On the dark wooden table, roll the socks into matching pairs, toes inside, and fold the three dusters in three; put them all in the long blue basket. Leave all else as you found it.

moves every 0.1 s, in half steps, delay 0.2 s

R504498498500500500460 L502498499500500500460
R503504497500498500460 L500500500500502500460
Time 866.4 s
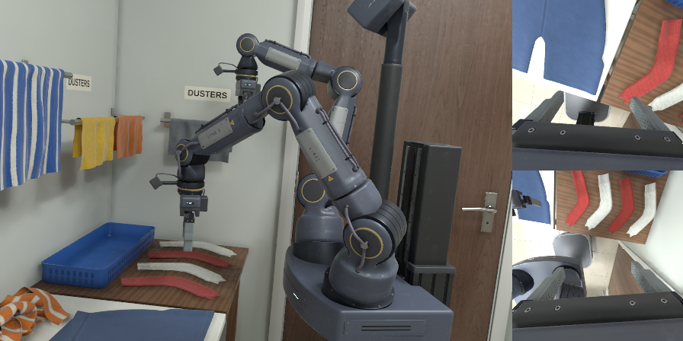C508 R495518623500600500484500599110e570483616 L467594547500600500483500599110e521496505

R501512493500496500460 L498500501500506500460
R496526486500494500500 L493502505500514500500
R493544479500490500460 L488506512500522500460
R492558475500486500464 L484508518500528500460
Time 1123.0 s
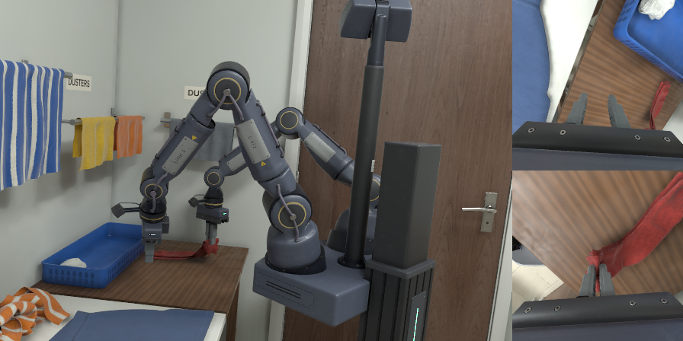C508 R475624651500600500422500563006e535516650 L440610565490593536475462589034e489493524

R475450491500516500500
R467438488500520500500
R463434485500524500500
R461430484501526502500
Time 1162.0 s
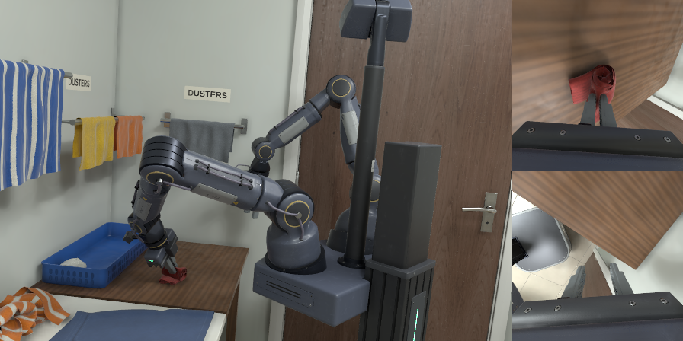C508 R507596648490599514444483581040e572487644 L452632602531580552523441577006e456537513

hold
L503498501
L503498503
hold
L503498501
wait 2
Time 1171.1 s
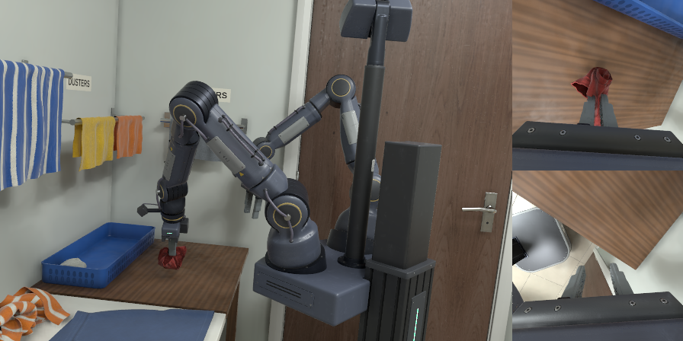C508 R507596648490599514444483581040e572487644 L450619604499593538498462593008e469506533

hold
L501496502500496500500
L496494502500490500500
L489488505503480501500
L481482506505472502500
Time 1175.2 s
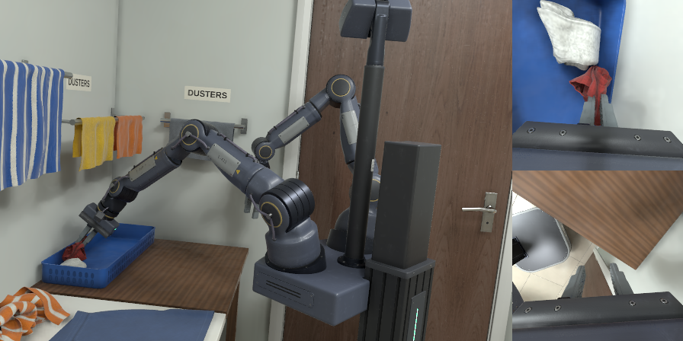C508 R507596648490599514444483581040e572487644 L373624618442582505419442507008e467529592

L502498499
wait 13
L504502500500500496500
L507508501501500493500
L509516501500500489500
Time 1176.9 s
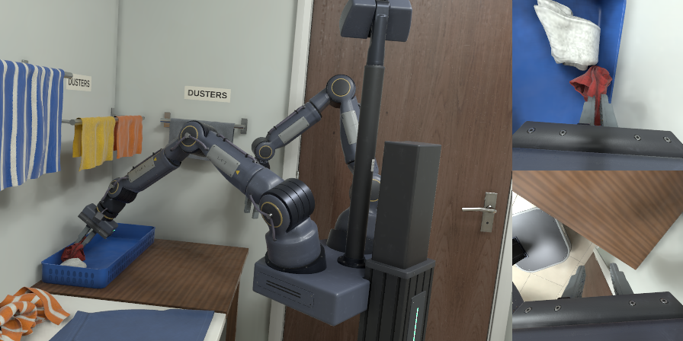C508 R507596648490599514444483581040e572487644 L373624618442581505419442507008e466530592

L513524501499500487500
L517524499499500483500
L519524498500500480500
L519524498500500478500
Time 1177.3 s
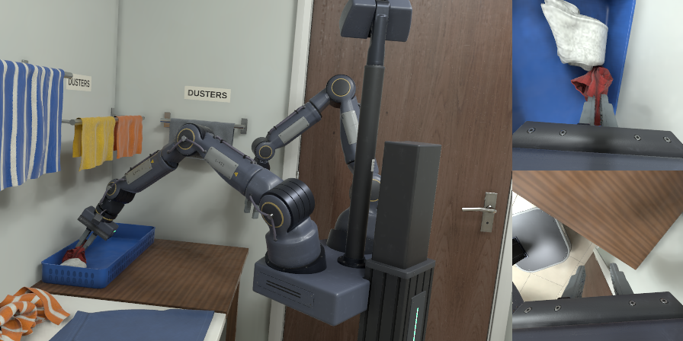C508 R507596648490599514444483581040e572487644 L375628619449586505414449508008e463533590

L521524498500498478500
L519518498498500481500
L514512498498500486500
hold
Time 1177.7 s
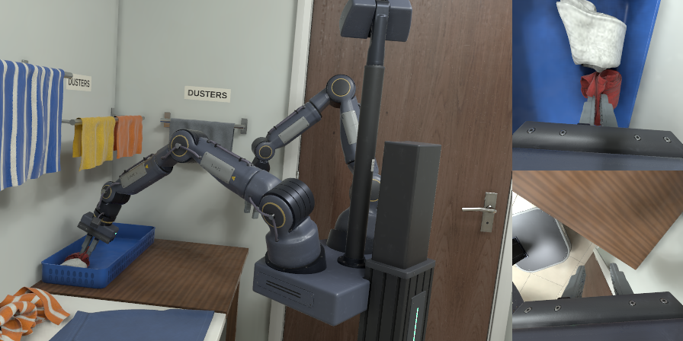C508 R507596648490599514444483581040e572487644 L378633618462592504408462507008e459537587

L504500498
hold
hold
hold
hold
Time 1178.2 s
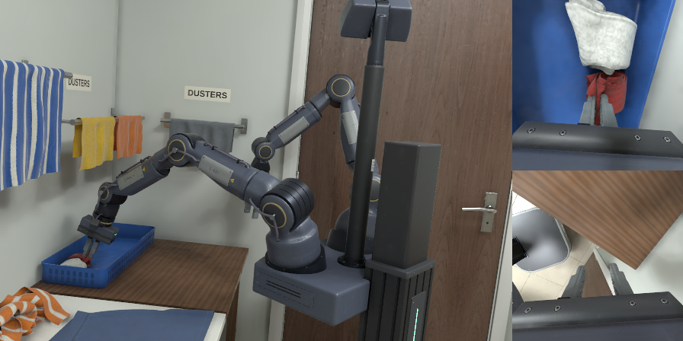C508 R507596648490599514444483581040e572487644 L379635618466594503406466508008e459538586

hold
L501498497
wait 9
L509500501499500498540
L516502502498500496540
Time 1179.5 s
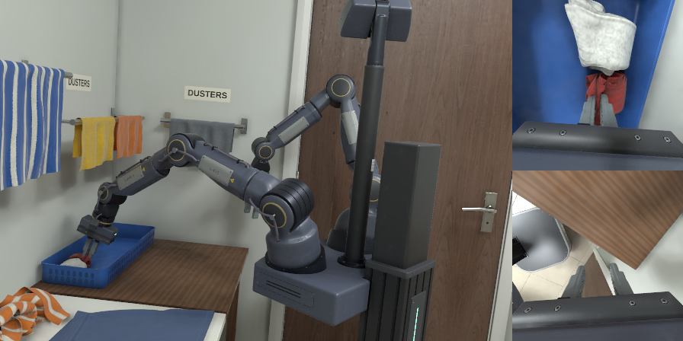C508 R507596648490599514444483581040e572487644 L379635618466594503406466508008e459538586

L522504500499500494540
L523502499501500491540
L525502498501500491532
L525498498499500492500
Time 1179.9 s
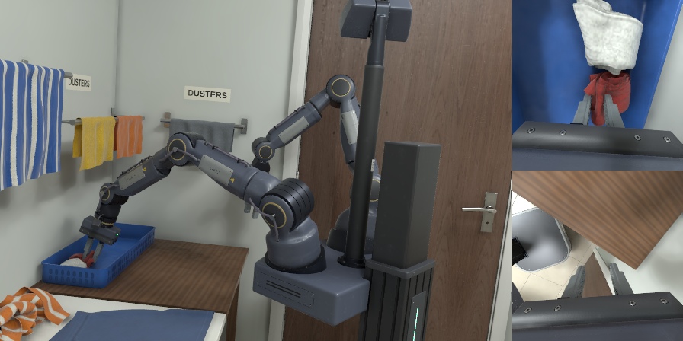C508 R507596648490599514444483581040e572487644 L382636618469595503405469508028e459537587

L519488498499500498500
L511474500501500506500
L506460499501500517500
L509448501502500525500
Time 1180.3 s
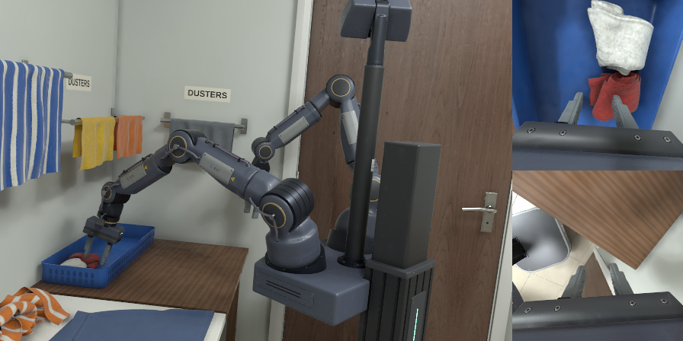C508 R507596648490599514444483581040e572487644 L386634618471596503405471508053e460533586

L523442499502500530500
L534440498503500532500
L527460497502500521500
L512484497
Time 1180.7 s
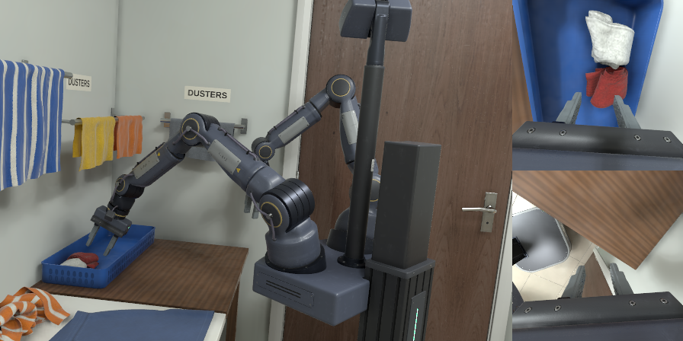C508 R507596648491599514444483581040e572487644 L389625618456590504411456508053e467523589

hold
hold
hold
hold
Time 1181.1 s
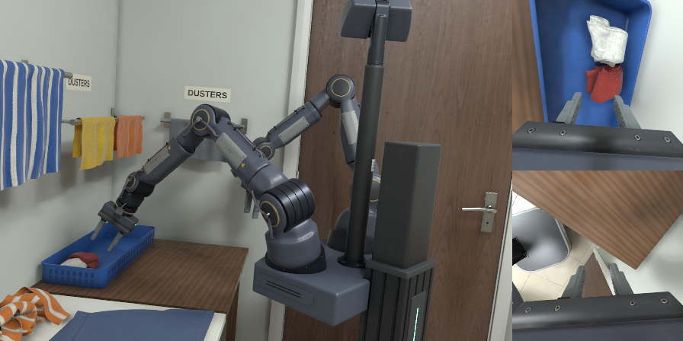C508 R507596648490599514444483581040e572487644 L391621617450587505414450508053e474518592

R500498500501500502504 L513492501500504500492
R497498499503502501500 L527486502499510498500
R496498500503504503500 L549476503498520494500
R494496501506506504500 L568468501496528491500
R492496501507506506500 L581460502495534489500
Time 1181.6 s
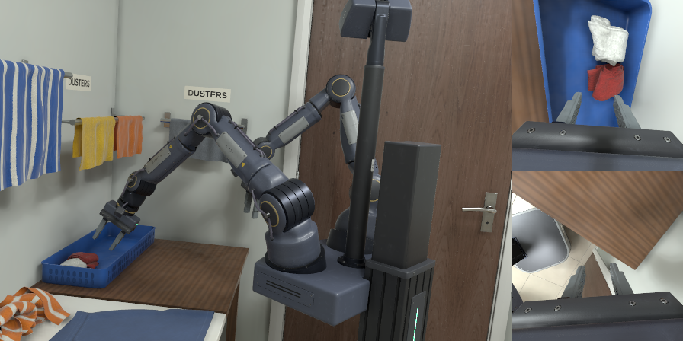C508 R507596648490598514444482581040e572487644 L393620618451587506414451510053e475516591

R492496501507506506500 L587460504497536488500
R490496502509508505500 L586460507497538488500
R491494504509508505500 L578462510498538490500
R487492505510510504500 L557464517500538496500
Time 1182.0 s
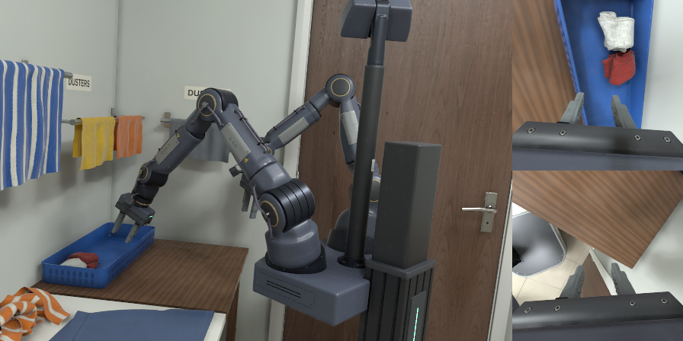C508 R505595649488597519448477582044e571486641 L408613618459590514415457531045e479504581

R488492507513512505500 L539470525504538498500e492488445
R487490510516514506500 L525474533507540501500
R485488511516514506500 L517474534508540503500
R485488511518514506500 L516472537509538505500
